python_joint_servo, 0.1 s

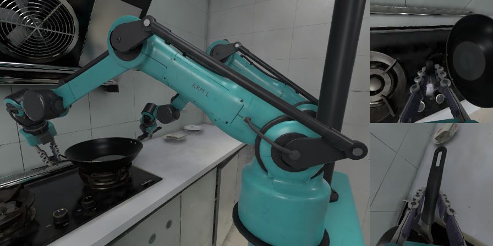R joints -11 55 136 -42 59 -64, 796 -181 160, 61 -47 -64, -76 -12 -64, 29. L joints 17 60 115 25 76 -17, 793 301 166, 34 -32 -88, 0 -94 34, 18. Torso joints 219. Camera -8 559 458, 57 -79 -20, -81 -59 2
right.servo_j([-0.188, 0.956, 2.373, -0.730, 1.029, -1.112])
right.gripper.move(0.029)
left.servo_j([0.295, 1.044, 2.015, 0.433, 1.331, -0.291])
left.gripper.move(0.018)
torso.move(0.219)

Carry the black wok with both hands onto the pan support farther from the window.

right.servo_j([-0.187, 0.961, 2.376, -0.721, 1.027, -1.118])
right.gripper.move(0.000)
left.servo_j([0.297, 1.050, 2.023, 0.435, 1.329, -0.295])
left.gripper.move(0.000)
